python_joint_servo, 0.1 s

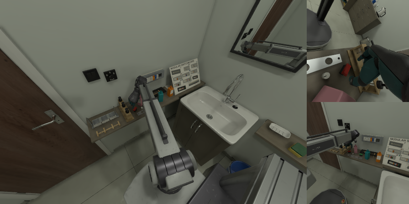R joints 22 90 148 -147 109 40, 610 -128 89, 23 10 -97, -48 87 -3, 34, tips 15 11 122, 15 84 123, 6 36 87, -9 31 79, -18 32 70. Torso joints 649. Base. Camera 17 121 770, 55 -43 -72, -62 -79 0
arm.servo_j([0.389, 1.572, 0.148, -2.561, 1.907, 0.692])
arm.gripper.move(0.034)
arm.move_thumb(0.015, 0.011, 0.122)
arm.move_index(0.015, 0.084, 0.123)
arm.move_middle(0.006, 0.036, 0.087)
arm.move_ring(-0.009, 0.031, 0.079)
arm.move_little(-0.018, 0.032, 0.070)
torso.move(0.649)
base.move(0.000, 0.000, 0.000)

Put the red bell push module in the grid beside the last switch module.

arm.servo_j([0.390, 1.549, 0.157, -2.555, 1.921, 0.669])
arm.move_middle(0.006, 0.036, 0.086)
arm.move_ring(-0.009, 0.032, 0.078)
arm.move_little(-0.018, 0.032, 0.071)
